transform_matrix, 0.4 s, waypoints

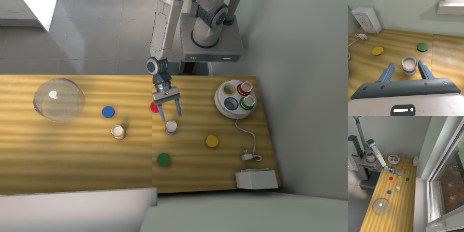R 559 -213 111, 77 26 -59, 32 -95 0, 64. Camera 816 -267 827, -34 8 -94, 4 100 8
matrix: 0.554 0.325 0.766 0.559 0.189 -0.946 0.264 -0.213 0.810 -0.002 -0.586 0.111; gripper: 0.064

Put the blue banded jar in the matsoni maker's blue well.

matrix: 0.554 0.325 0.766 0.572 0.189 -0.946 0.265 -0.215 0.810 -0.002 -0.586 0.097; gripper: 0.080
